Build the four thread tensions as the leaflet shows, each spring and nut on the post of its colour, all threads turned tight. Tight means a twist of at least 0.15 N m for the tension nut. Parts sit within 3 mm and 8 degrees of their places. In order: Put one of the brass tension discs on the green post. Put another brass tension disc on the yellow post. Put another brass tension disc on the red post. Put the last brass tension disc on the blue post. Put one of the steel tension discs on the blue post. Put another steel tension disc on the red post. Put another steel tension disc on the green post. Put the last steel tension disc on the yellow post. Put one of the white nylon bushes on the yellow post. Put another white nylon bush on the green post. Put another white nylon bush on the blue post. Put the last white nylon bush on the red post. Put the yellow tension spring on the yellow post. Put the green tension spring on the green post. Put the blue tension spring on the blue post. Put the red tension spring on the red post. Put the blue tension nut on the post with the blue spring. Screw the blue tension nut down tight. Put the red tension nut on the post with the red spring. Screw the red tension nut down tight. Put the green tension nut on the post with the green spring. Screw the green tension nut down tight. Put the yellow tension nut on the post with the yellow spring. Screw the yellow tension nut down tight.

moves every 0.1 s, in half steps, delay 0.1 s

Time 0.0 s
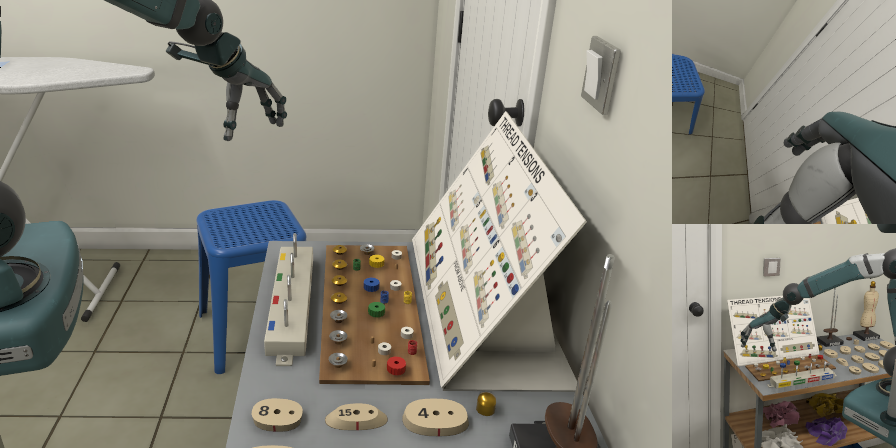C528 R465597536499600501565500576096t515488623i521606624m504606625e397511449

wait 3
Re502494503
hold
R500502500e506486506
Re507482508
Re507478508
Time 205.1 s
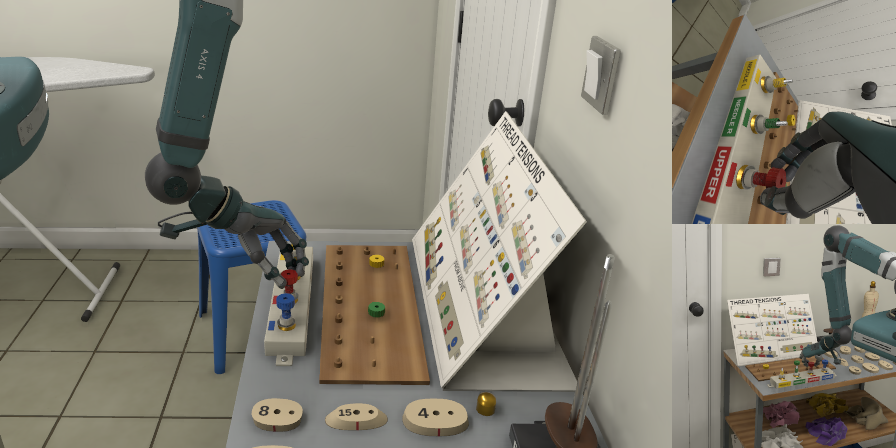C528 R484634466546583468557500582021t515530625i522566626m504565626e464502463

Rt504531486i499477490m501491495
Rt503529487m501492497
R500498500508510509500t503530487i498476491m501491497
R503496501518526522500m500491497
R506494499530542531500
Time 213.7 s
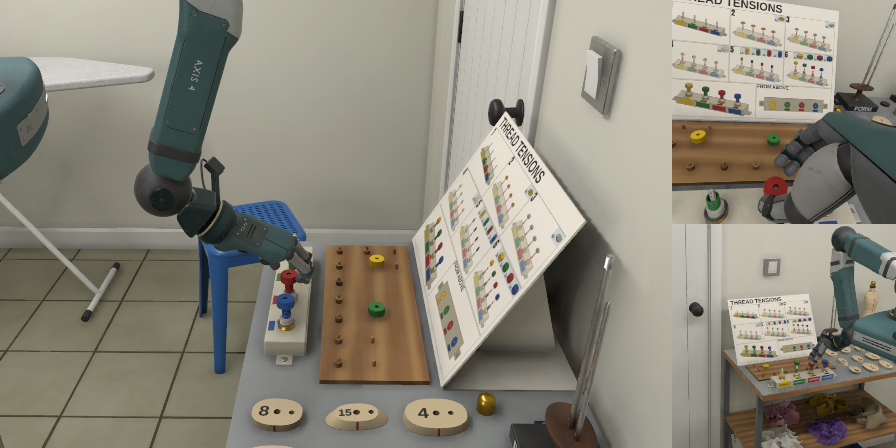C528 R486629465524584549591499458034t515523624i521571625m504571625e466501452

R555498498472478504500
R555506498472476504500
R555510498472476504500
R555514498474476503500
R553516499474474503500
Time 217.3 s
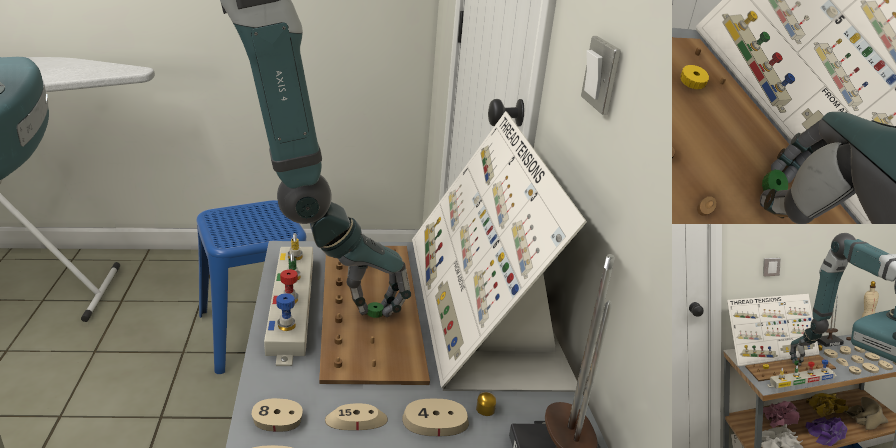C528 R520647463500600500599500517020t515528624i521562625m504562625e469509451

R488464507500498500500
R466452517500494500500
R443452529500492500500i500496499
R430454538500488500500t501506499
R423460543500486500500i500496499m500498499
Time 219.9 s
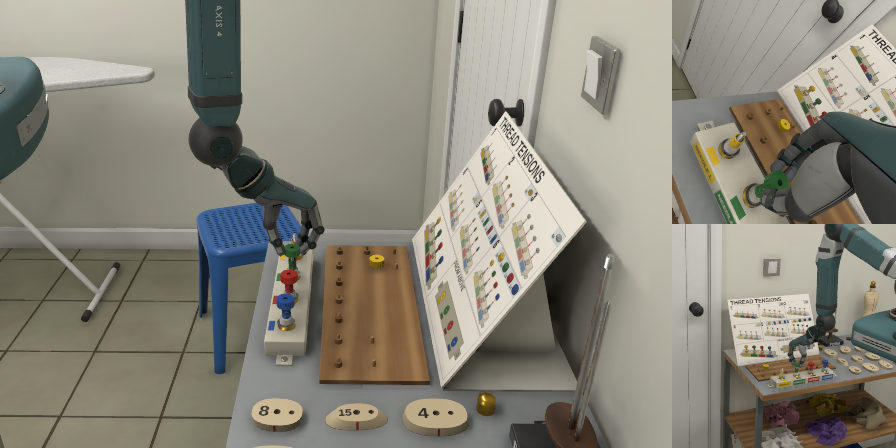C528 R485631483500600500592500539018t515529624i521561625m504562625e457490467

R500508500
R500508500
hold
R500502500
hold
hold
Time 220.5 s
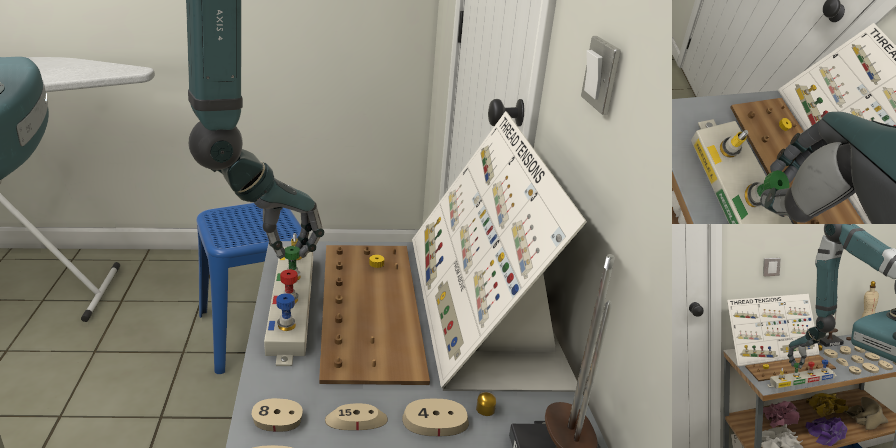C528 R485632483500600500592500539019t515528625i521561625m504562625e458492467

Rt500505499m500498500
Rt500502500i500499500m500499500
Rt500499500i500501500m500501500
Rt500497500i500503500m500503500
Rt500495500i500505500m500506500
Rt500489500i500513500m500511500
Rt500493500i500511500
Rt500497500i500507500
hold
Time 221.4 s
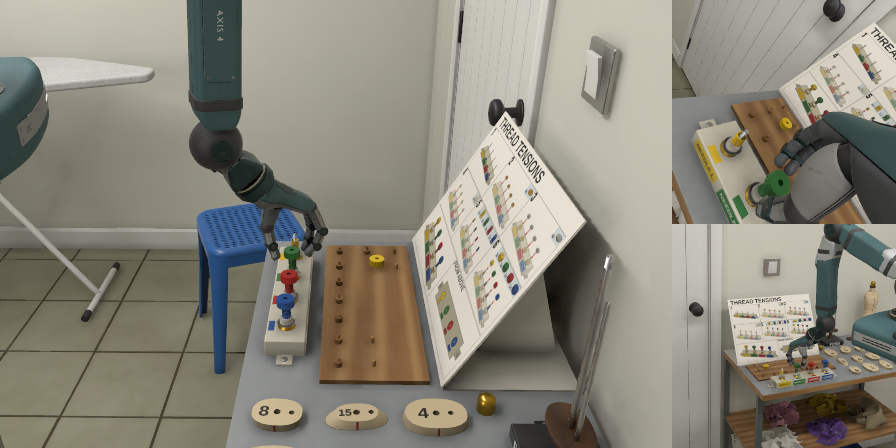C528 R485632483500600500592500539040t515519625i521573625m504573625e458492467

hold
R502500496
R518502483500506500500
R532506475500510500500
R529504490
R516500512500498500500
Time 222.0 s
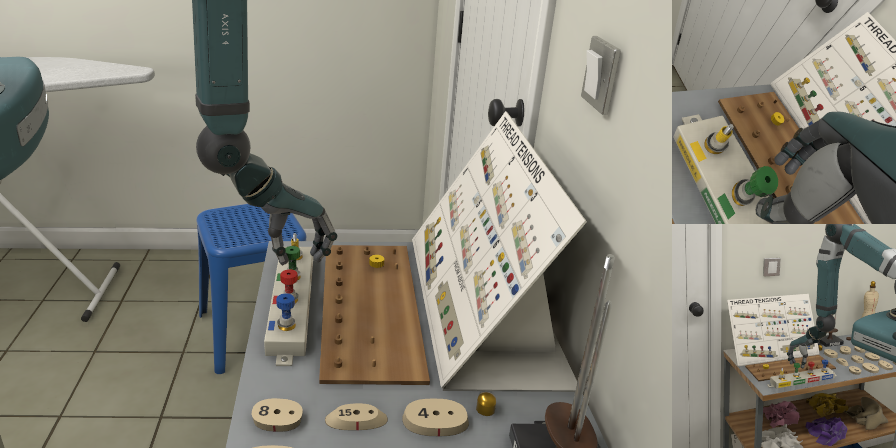C528 R490633480500600500594500535040t515519625i521574625m504574625e459493465

R502500515
R495500512500496500500t502502499
R494500510t505504499
R494500510500498500500
R495498512500498500500t506506500
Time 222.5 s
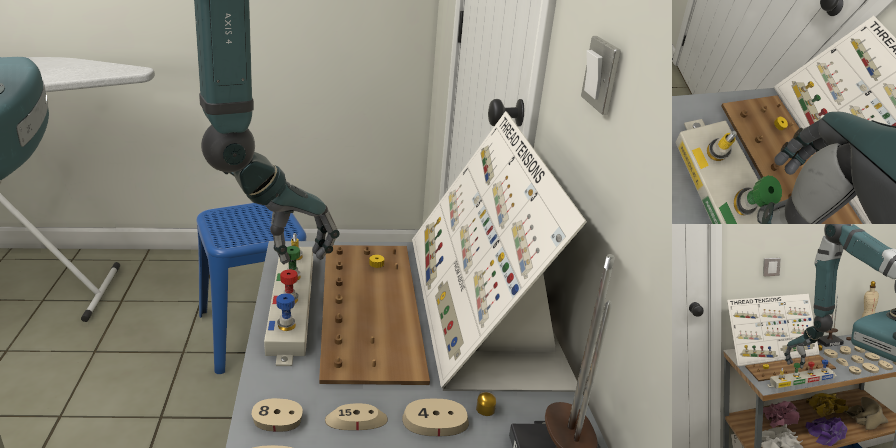C528 R489633483500600500593500538044t511515624i521574625m504574625e459493466

R496498514500496500500t507507500
R501498513t507508500
R503500512502498499500t506509499
R505500513t504510499
R507500512500498500500t501510499
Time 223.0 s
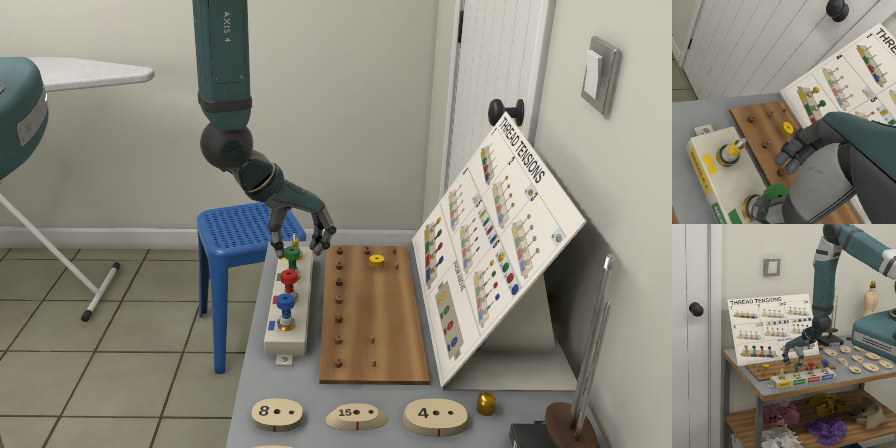C528 R488633486500600500592500540043t518516625i521574625m504574625e458493468

R509498511t499509499
R510498510t497508499
R511498507t496507499
R512500505t495506499
R513500502t494504499
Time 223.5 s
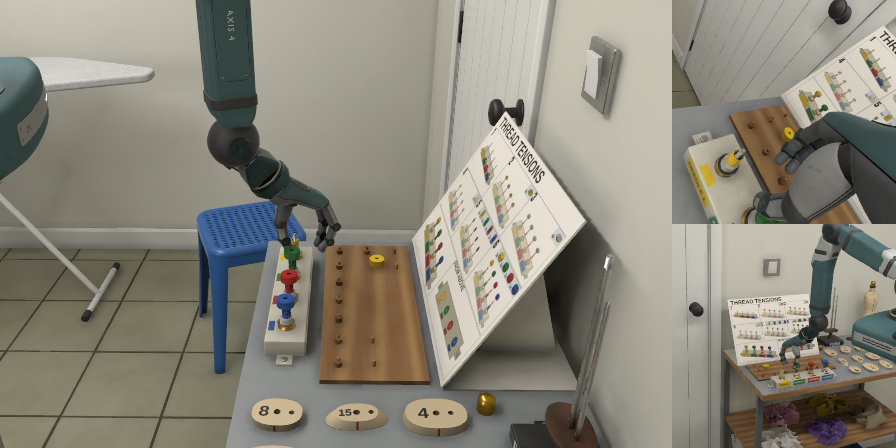C528 R491633488500600500591500541037t520523624i521574625m504574625e458493469

R512500500t494502500
R511500498t493500500
R511500496500502500500t492497500
R509500492t492495500
R507502492500502500500t493493500
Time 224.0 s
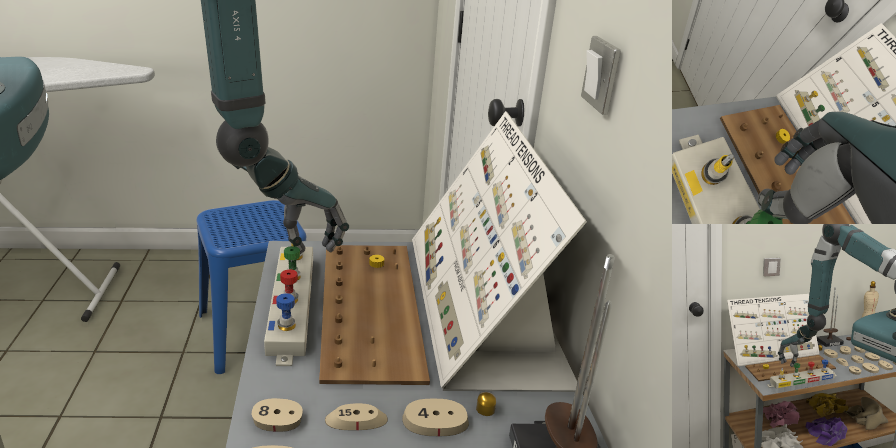C528 R494633488500600500592500540032t517527623i521574625m504574625e458493468

R504502491t494492501
R501502490500502500500t495491501
R499502487500502500500t497490501
R496502486500502500500t498489501
R495502487500502500500t500489501
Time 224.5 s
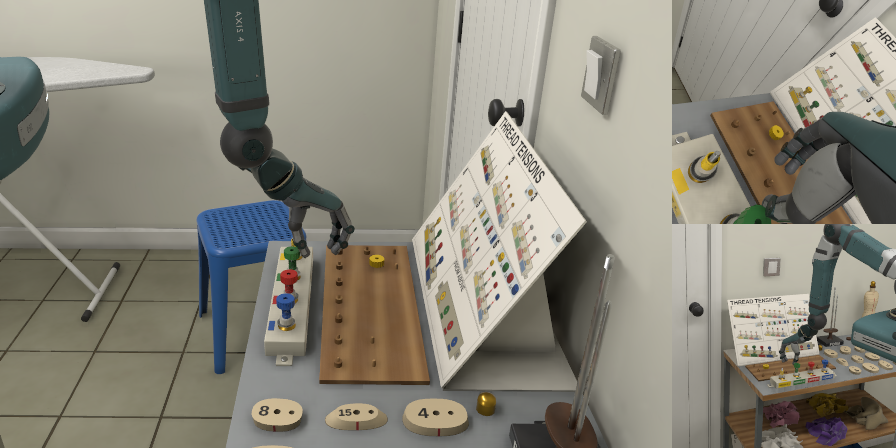C528 R496633486500600500593500538035t511524624i521574625m504574625e459493467

R492502486500502500500t501488501
R490504487500502500500t503489501
R488504488500502500500t504489501
R487502489t506490501
R486502492t507492501
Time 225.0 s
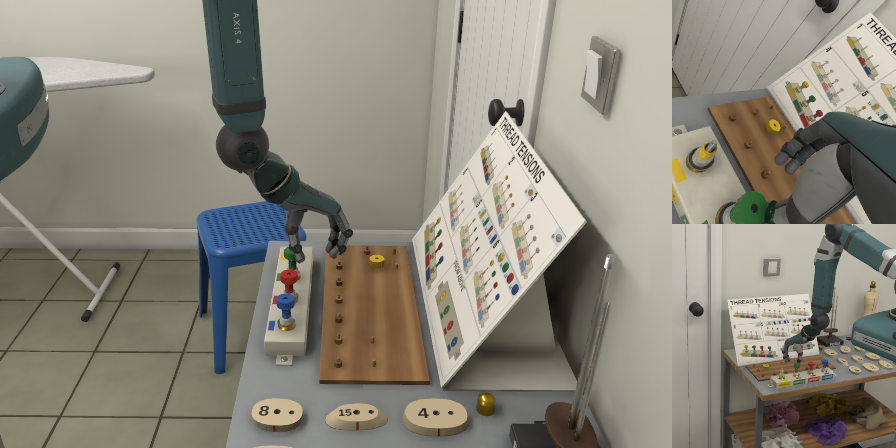C528 R495633483500600500593500536042t510518624i521574625m504574625e459493465

R487502494t508494500
R486500496t509496500
R487500498t509499500
R488500500500500500500t508502500
R489500502t507505500
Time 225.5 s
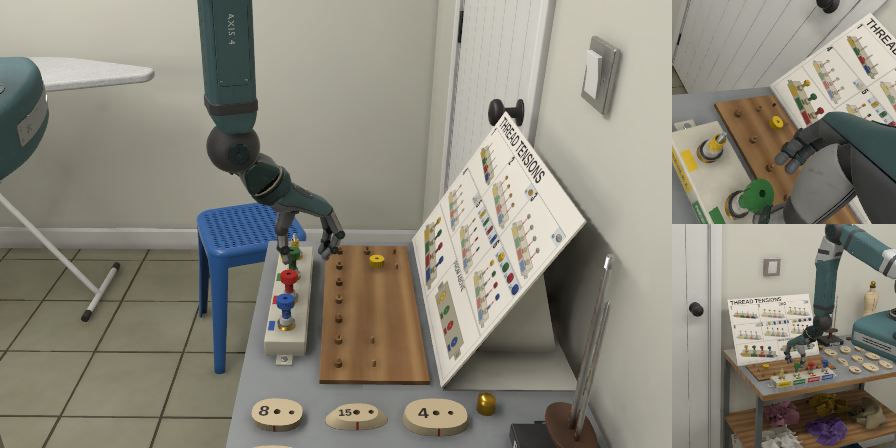C528 R492633482500600500593500537049t514511624i521574625m504574625e459493465

R489500504500498500500t506507500
R491500508t505508500
R494500510500498500500t504508500
R497500511500498500500t503508500
R497498511500498500500t502509500
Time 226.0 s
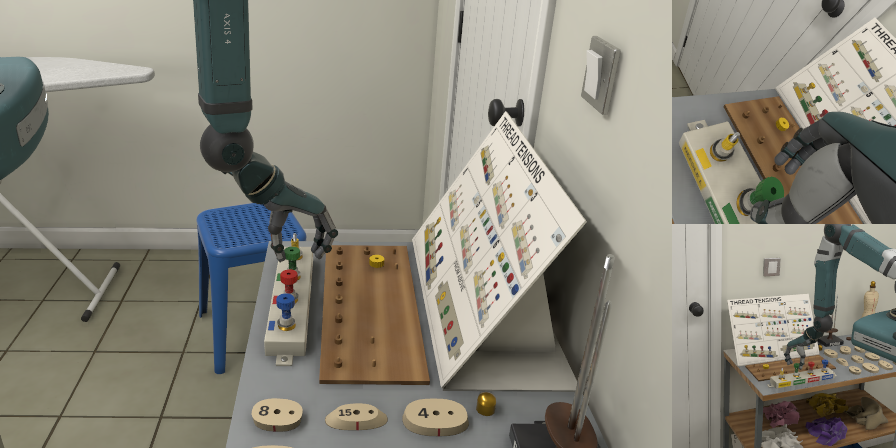C528 R489634484500600500592500539045t518514625i521574625m504574625e459493467

R500498512500498500500t501509499
R503500512500498500500t500509499
R505500513502498499500t499510499
R508500514502498499500
R510498513t498510499
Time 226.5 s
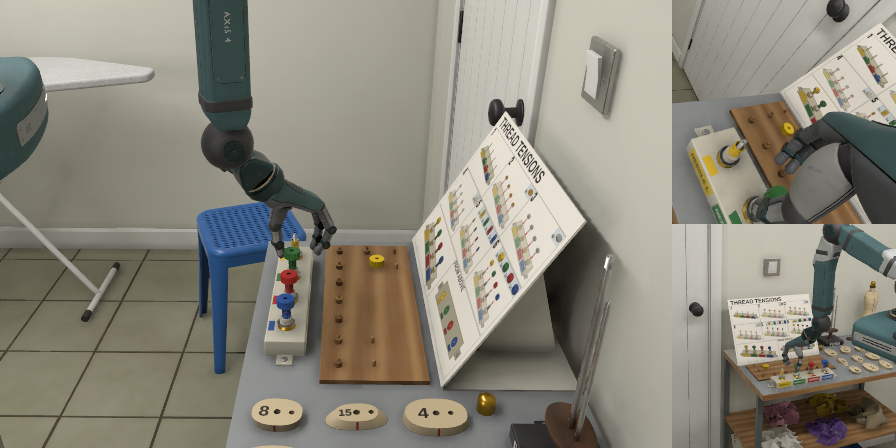C528 R489634486500600500592500540043t519517625i521574625m504574625e458493468

R510498510500498500500t497510499
R511500507t495509498
R512500505t494507498
R511500503t494504499
R513498502t493502499
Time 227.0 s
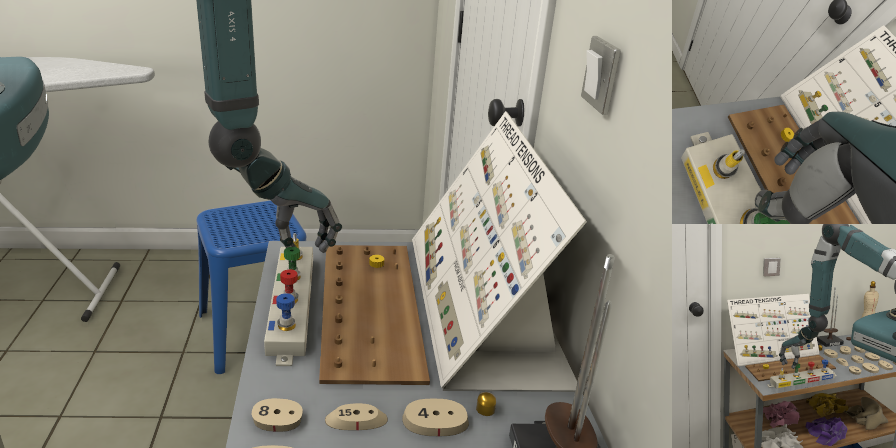C528 R491634488500600500591500541035t520524624i521574625m504574625e458493469

R512500497500500500500t492500500
R511500496500502500500t492497500
R508500493t493495500
R505502493t494493501
R504502491500502500500t495491501
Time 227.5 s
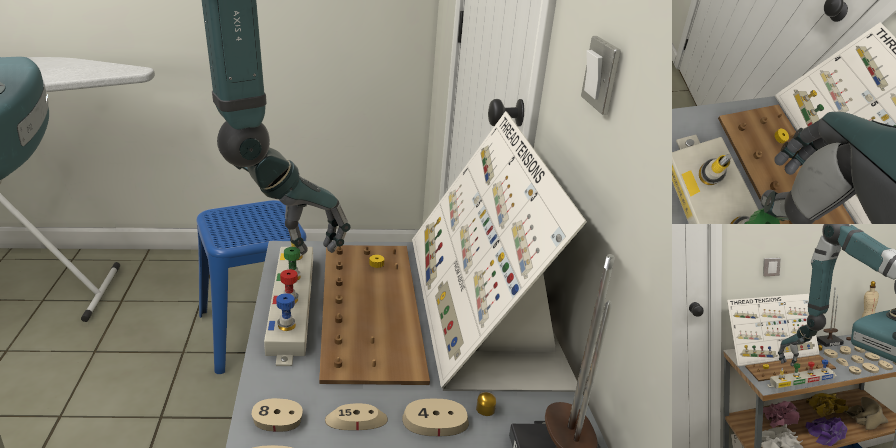C528 R495633488500600500592500540032t514527623i521574625m504574625e458493468

R503502489t496490501
R500502488500502500500t498490501
R497502488500502500500t499489501
R495502484500502500500t500489501
R494502485500502500500t501489501
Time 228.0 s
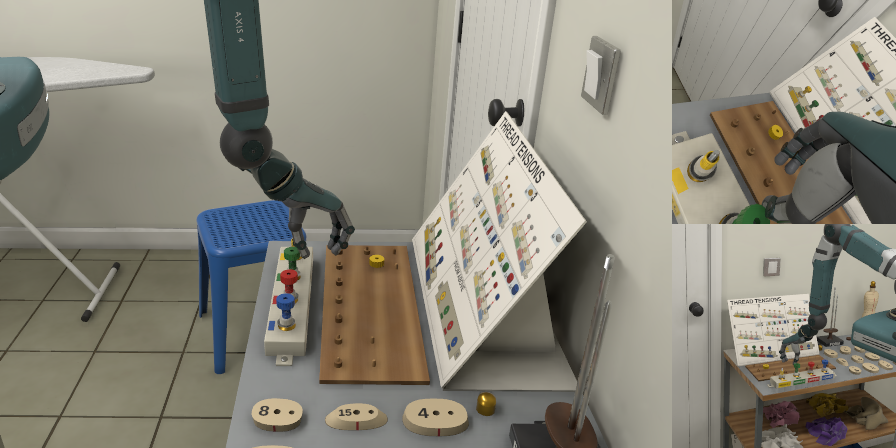C528 R496633485500600500593500538036t511523624i521574625m504574625e459493466

R490504487500502500500t502488501
R488504488500502500500t503489501
R487502489t505489501
R485502490t506490501
R486502492t508493500
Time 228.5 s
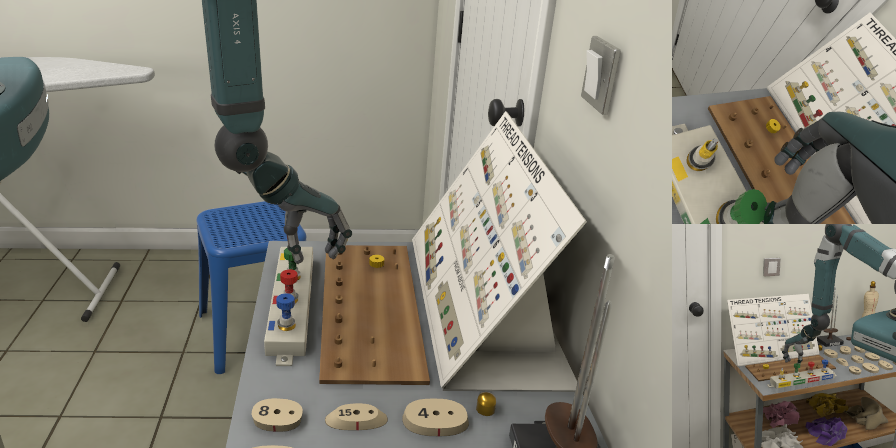C528 R495633483501600500593500536043t510517624i521574625m504574625e459493465

R487502494t509495500
R492500498t509499500
Rt508502500
Rt507505500
Rt507507500
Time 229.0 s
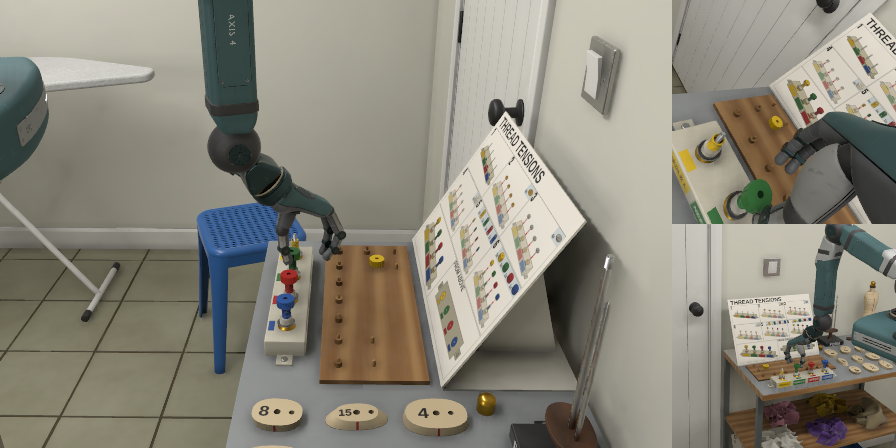C528 R492633482500600500593500537049t514510624i521574625m504574625e459493465

Rt507508500
R497500499t507509500
R494500501t507510500
R490500503t507511500
R491500505500500500500t508511499
R493500508500498500500t508511499
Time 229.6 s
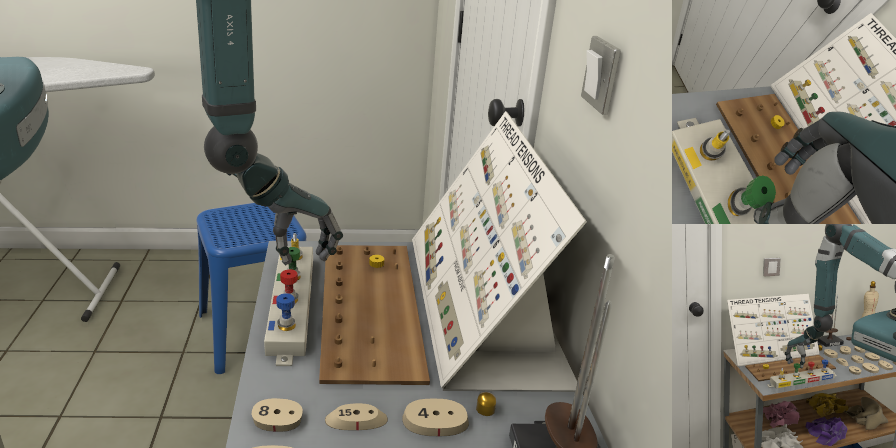C528 R491634482500600500593500537045t514515625i521574625m504574625e459493466

R494500510t508511499
R497498511502498499500t507511499
R500498512t506512499
R503500512500498500500t503512498
R504500514500496500500t501512498
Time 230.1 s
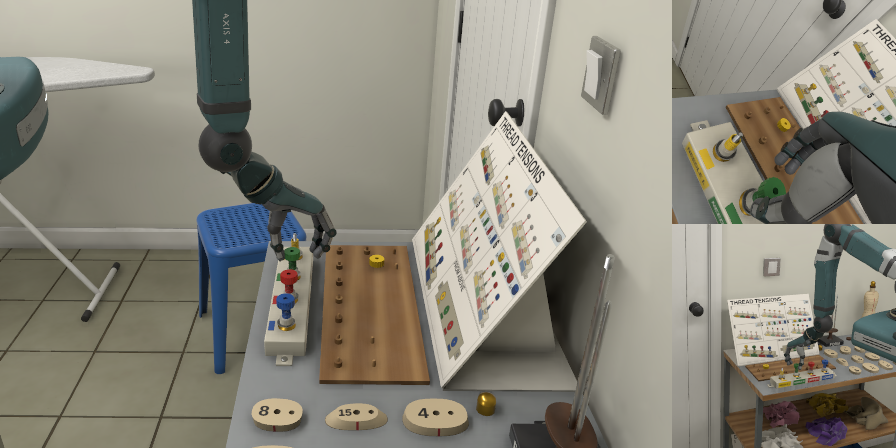C528 R488634484500600500592500539043t520517625i521574625m504574625e458493467

R505498513t498511498
R507498512t497510498
R509498511502498499500t495509499
R509500511t494507499
R509500508500498500500t493505499
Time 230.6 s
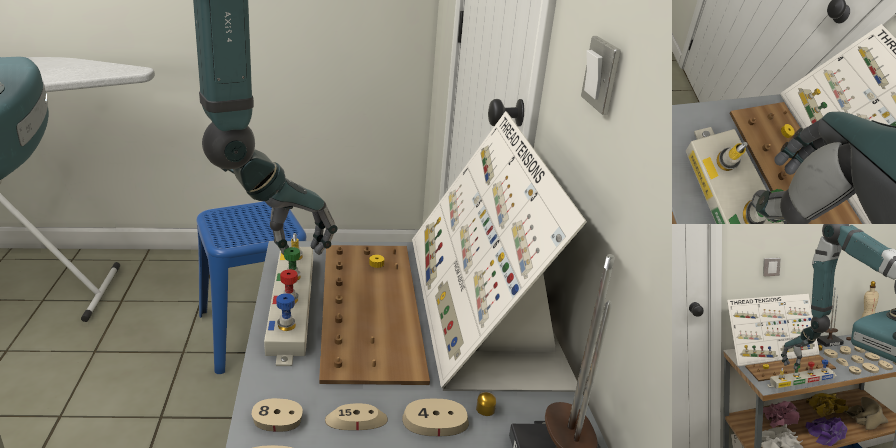C528 R489634487500600500591500541036t522523624i521574625m504574625e458493469

R510500506t492502499
R512500505t492500500
R511500503t491498500
R511500498500500500500t491497500
R510500497500502500500t491495500
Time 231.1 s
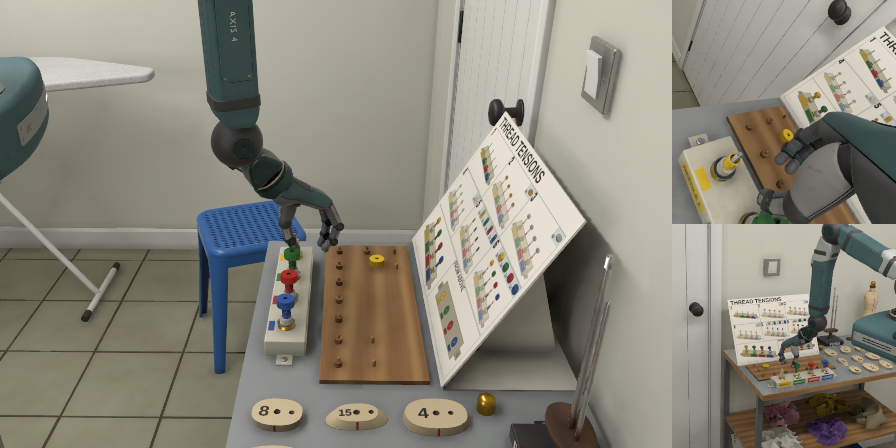C528 R492634489500600500591500541033t518526624i521574625m504574625e458493469

R508500493t492494500
R507502492500502500500t493492501
R504502491t494490501
R503502489500502500500t496489501
R500502488500502500500t498488501
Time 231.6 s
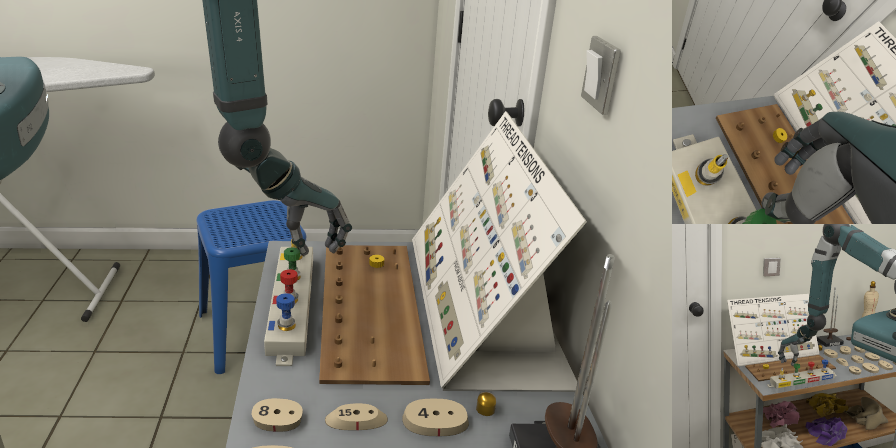C528 R495633487500600500592500539034t512526624i521574625m504574625e458493468

R497504488500502500500t499488501
R495504487500502500500t501488501
R494504485t502488501
R492504486500502500500t503488501
R488502488t504488501
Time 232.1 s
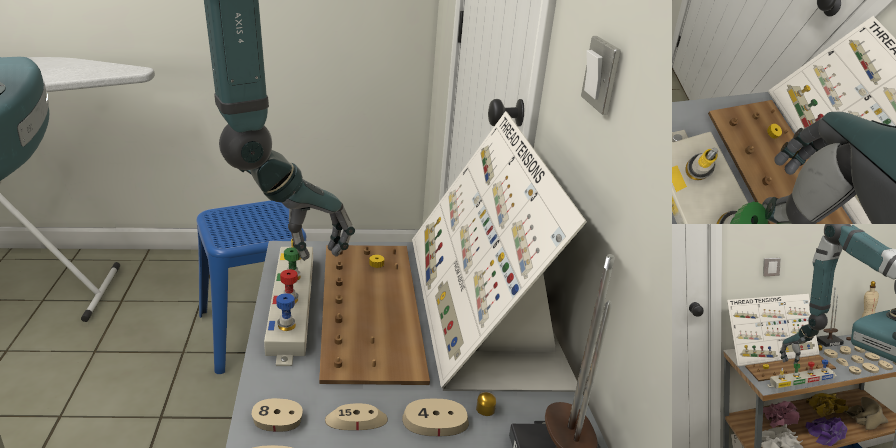C528 R496633485501600500593499537037t510522624i521574625m504574625e459493466

R486502487501502502500t505488500
R486502487t507489500
R485502490t508491500
R487502494500500500500t509495501
R487500498t509499501
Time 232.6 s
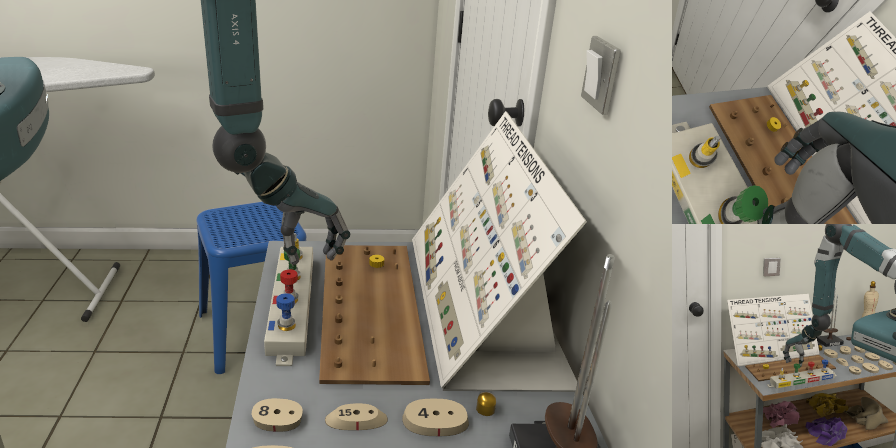C528 R494633482500600500593500536047t511512624i521574625m504574625e459493465

R487500498t508502501
R488500500500500500500t507505500
R490500503500498500500t506507500
R490500506t505508500
R491500508500498500500t504508500
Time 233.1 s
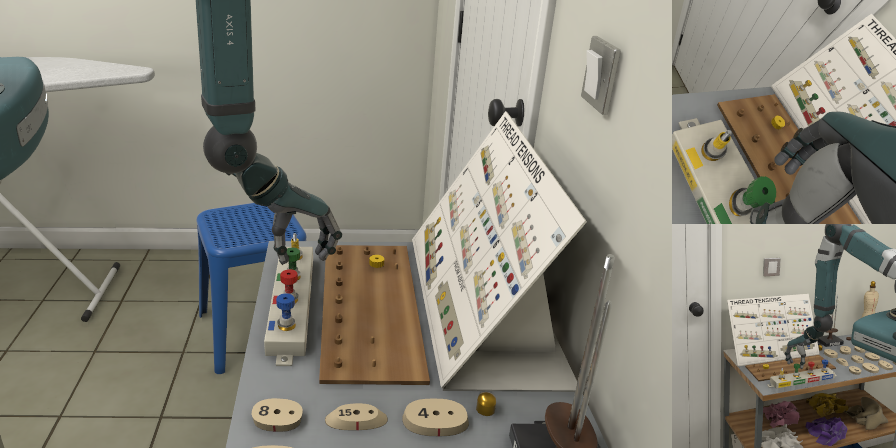C528 R491634482500600500593500537048t516512625i521574625m504574625e459493466

R494500510500498500500t503509499
R497500511500498500500t502509499
R498500513500498500500t502509499
R501500513500498500500t501509499
R503498512500498500500t500510499
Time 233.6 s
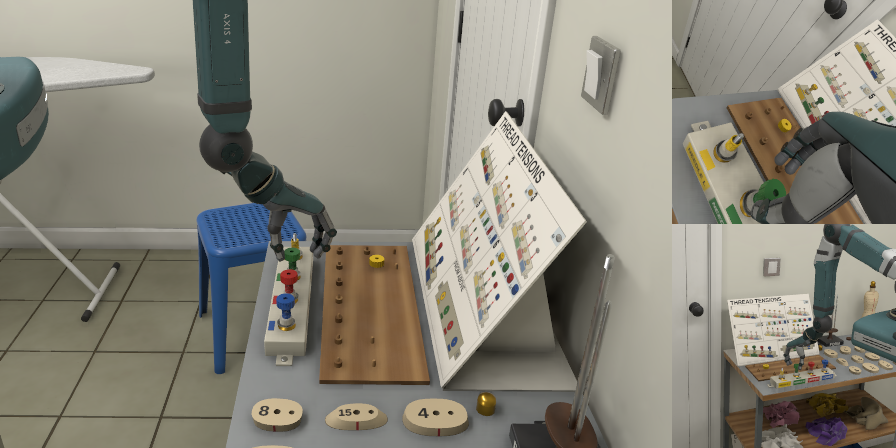C528 R488634484500600500592500539044t518515625i521574625m504574625e458493468

R505498513t500510499
R508500514502498499500t499510499
R510500513t498510499
R512500509t497510499
R510500506t496508499
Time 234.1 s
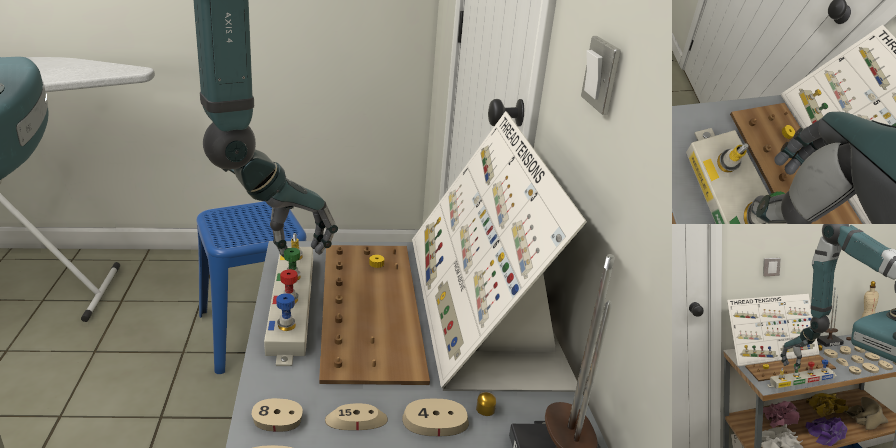C528 R489634488500600500591500541040t520519625i521574625m504574625e458493469

R511498503t494506499
R511498503t494502499
R513500502t493501499
R512500497500500500500t492499499
R510500494t493497500
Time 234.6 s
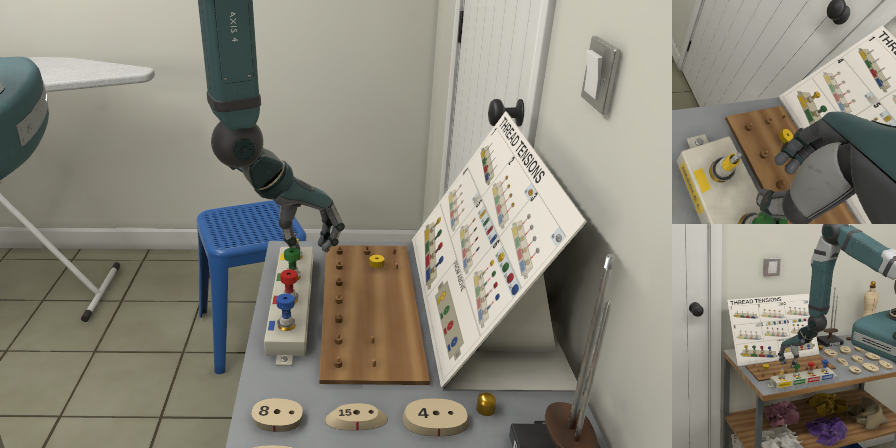C528 R492634489500600500591500541033t518526624i521574625m504574625e458494469

R508500493500502500500t493495500
R507502492t494493501
R504502491500502500500t495491501
R503502489t497491501
R499502487500502500500t498490501
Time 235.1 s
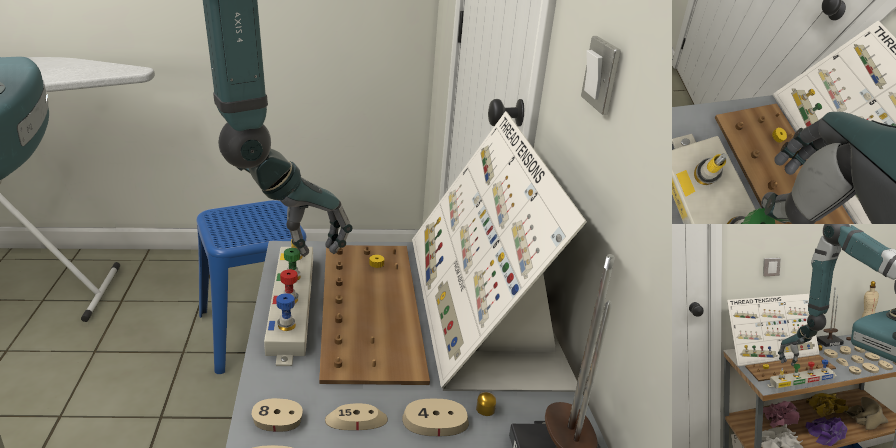C528 R495633487500600500592500539034t513526623i521574625m504574625e459494467

R496502486500502500500t499490501
R495502487500502500500t500489501
R492504486500502500500t501488501
R490504487t502488501
R488504488498502501500t503488501
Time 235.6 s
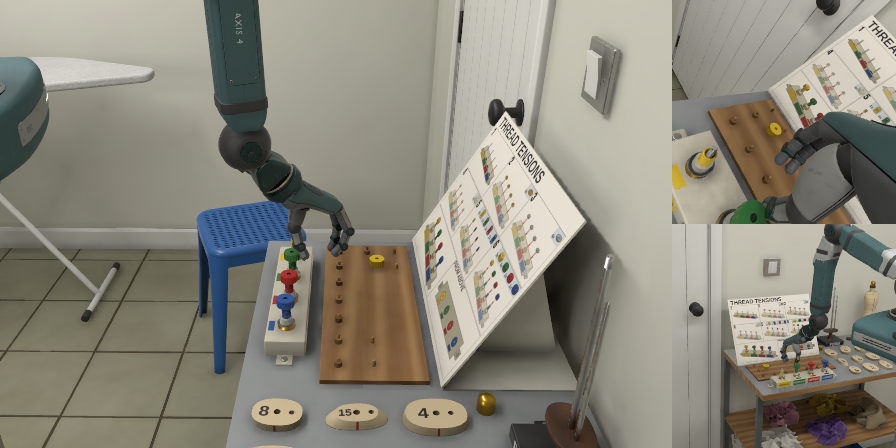C528 R496633484501600500593499537037t511523624i521574625m504574625e459493466

R487502489t505488501
R485502490t506490501
R484502493t507493501
R486502496t508496501
R487500498t508500500
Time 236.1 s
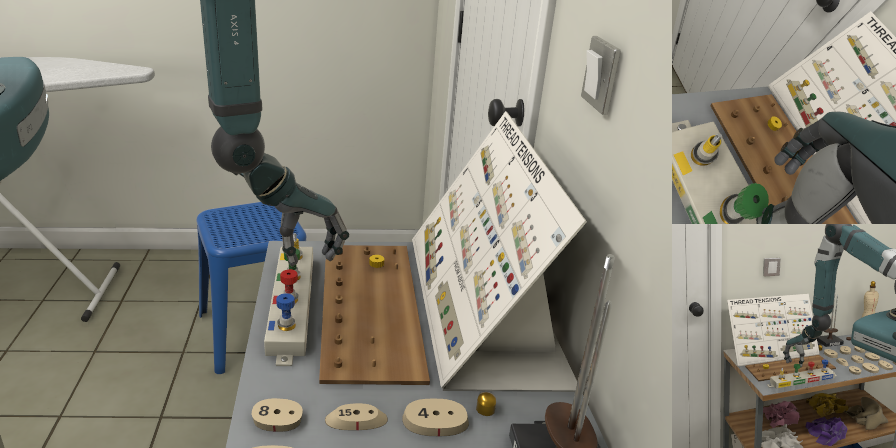C528 R493634482500600500593500536047t511512625i521574625m504574625e459493465

R488500500500500500500t508502500
R488500503t507504500
R490500503500500500500t506506500
R497500502500500500500t505507500
Rt504508499
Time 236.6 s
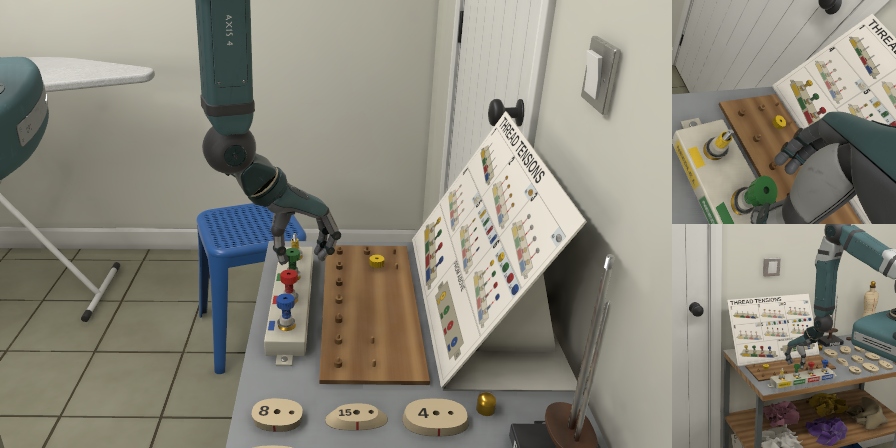C528 R490634482500600500593500537048t516512625i521574625m504574625e459493466

Rt503509499
Rt502510499
R500500504t501511499
R498498508500498500500t501512499
R497498511t501512499
R498500513502498499500t502512499
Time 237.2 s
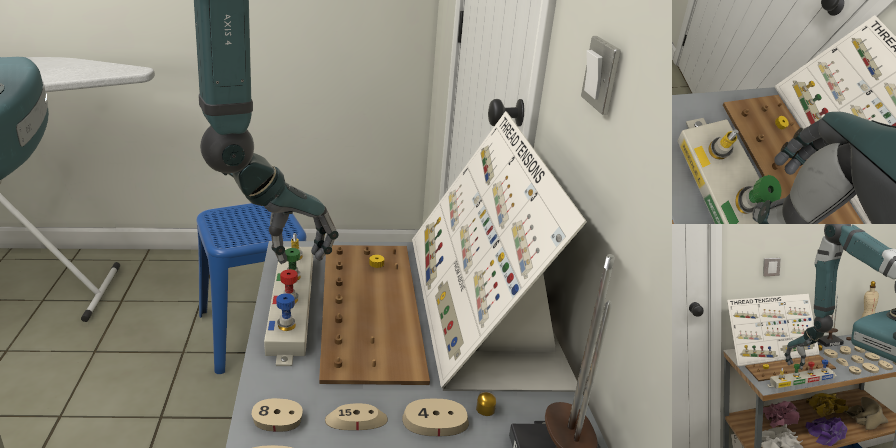C528 R489634483500600500592501538044t516515625i521574625m504574625e459493466

R498500513502498499500t503513499
R501498513500496500500
R496498516496488498500t504513498
R488500519492478493500t504513498
R480500517488472491500t503513498
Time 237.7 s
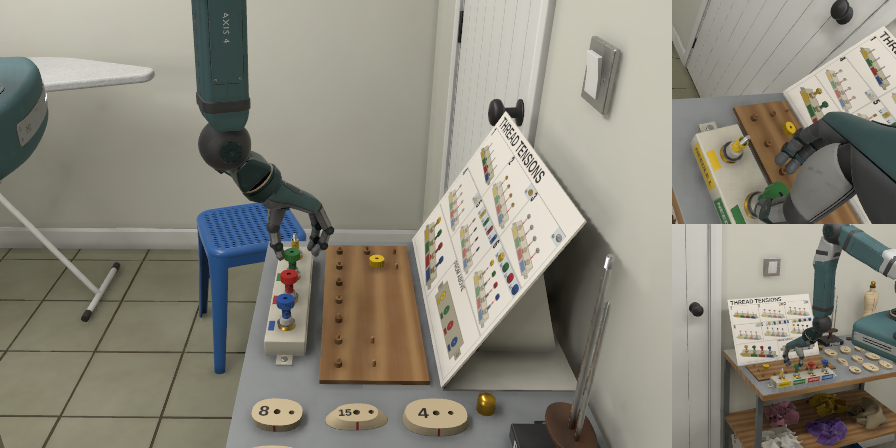C528 R487634486501600497590500544040t516519624i521574625m504574625e458493469

R477500511485470490500t501509499
R480500502485472490500t498499500
R487500494484474488500t497492501
R491500489483474487500t497491501
R496502486485476486500t498493501
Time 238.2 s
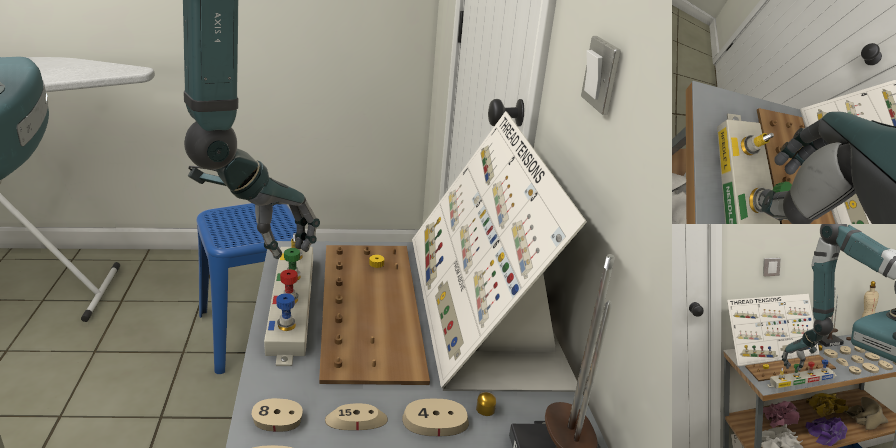C528 R483634486513598485575500566035t516525624i521574625m504574625e456493472

R501502486485476483500
R502502487485476483500
R503502489484476481500
R502502492482474478500
R500502496484474477500
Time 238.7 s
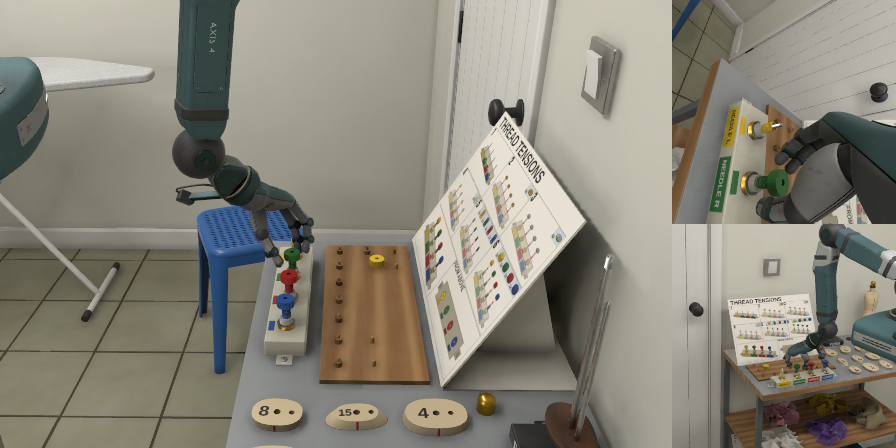C528 R484634483534591476558500582040t515520624i521574625m504574625e458496472

R497502499486474476500
R496502500489482481500
hold
hold
Rt500503500i500497500m500498500
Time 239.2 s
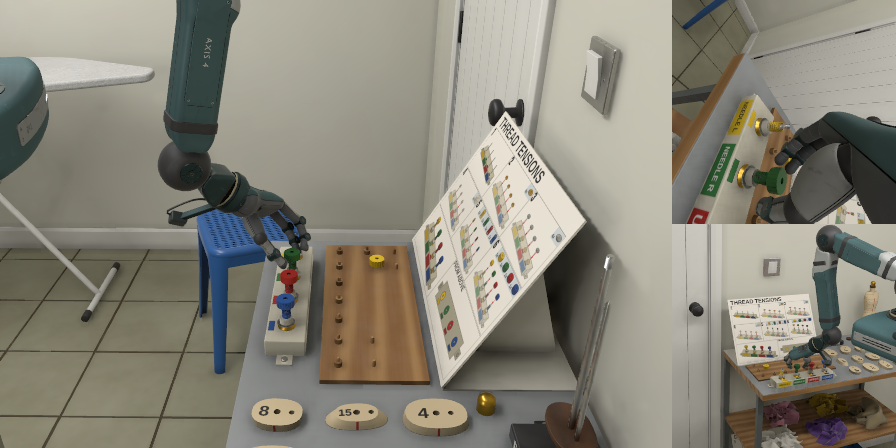C528 R484634482551582475544500590040t515520624i521574625m504574625e459501474

R500500500500500500500t500512500i500488500m500488500
Rt500512500i500488500
Rt500512500i500487500m500488500
Rt500501499i500497499m500500499
Rt501513495i499490496m501497498
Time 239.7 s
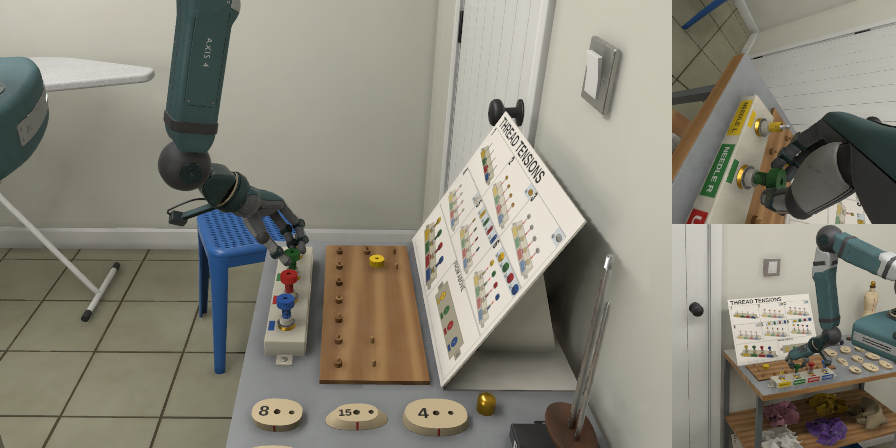C528 R484634483551582475544500590020t515529625i522565627m504564626e459501474

Rt503526489i498482492m501493496
Rt504531487i498478491m501490496
Rt503529487i499478491
R503498498506510510500t503530487i499476491m500488495
R506496499513524522500
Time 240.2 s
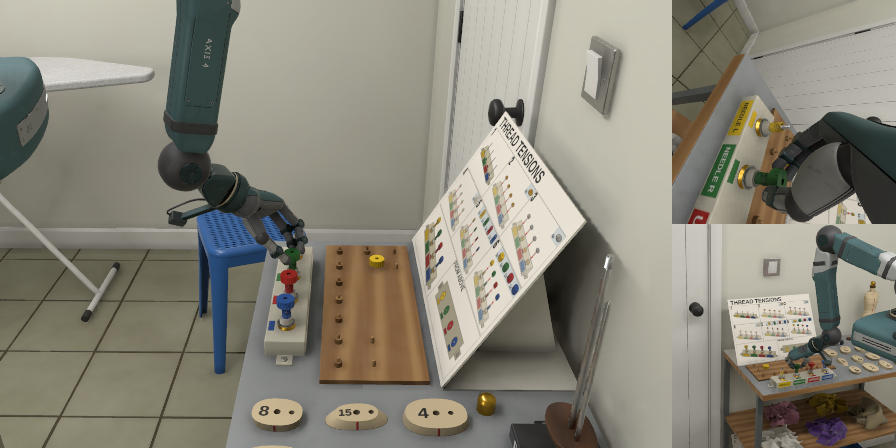C528 R484634483550583475545500589017t515532623i521564625m504564625e459501474

R508496498524540533500
R510494497529554538500
R510494494536562537500
R509496492537564532500
R507498492538564526500m501490497
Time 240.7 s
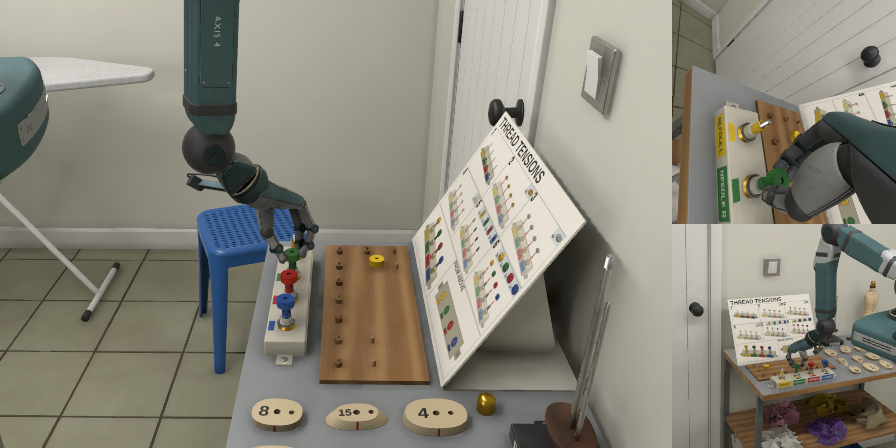C528 R485634483512598486579499562017t516532624i518564626m503563624e458494470

R504498491540566521500
R503498489544566516500
R502500487545564511500
R499502487550564506500
R497502488551560500500t502531486
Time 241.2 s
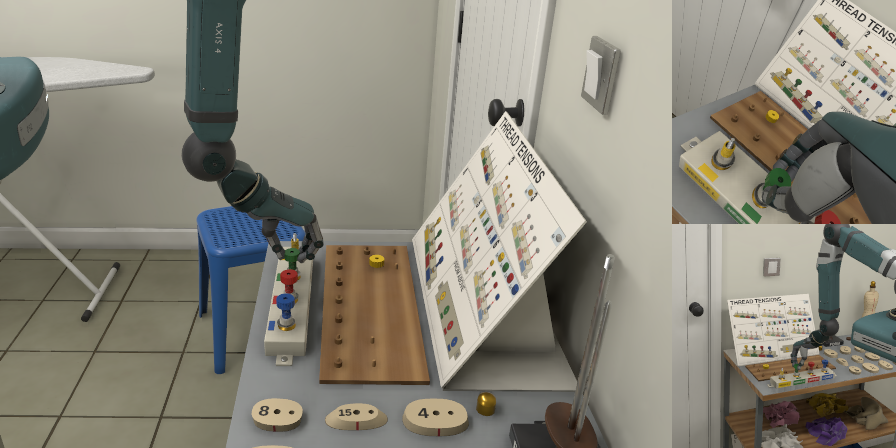C528 R485634483499597523600499507017t515531624i519563625m503563624e460495466

R495504487549552497500
R494504490544542493500
R495502491529526495500
hold
R498502497
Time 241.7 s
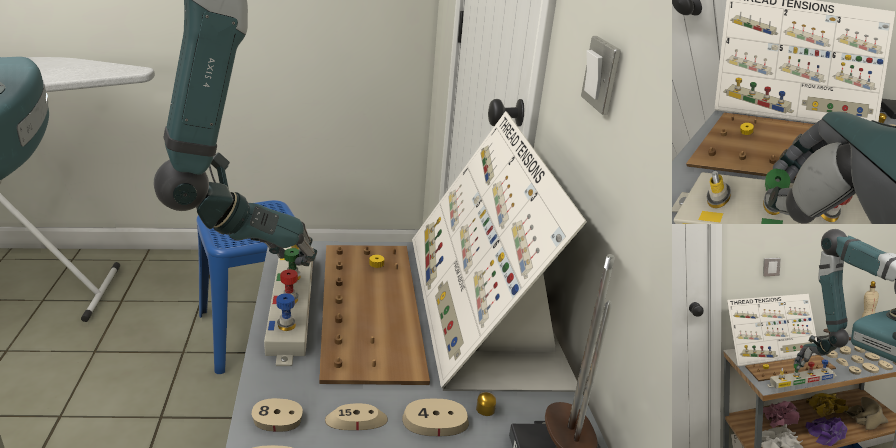C528 R485634482516583553596500471017t512531623i518563626m504563625e464505465

hold
Rt506528489i502478491m501492497
Rt502513496i501490497m500496499
Rt500499500i499500500m500501500
Rt499497500i497503500m500503500
Rt499496500i498504500m500505500
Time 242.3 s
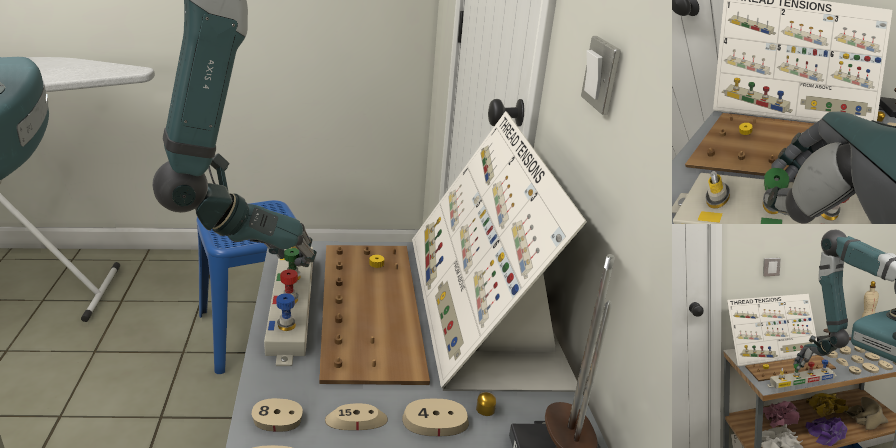C528 R485634482516583554596500471018t513530624i520564626m504563625e464506465

Rt500491500i500509499m500510500
Rt502492500i502508499m500508500
Ri502505500
Ri502501500
R501498502488490503500i501499500
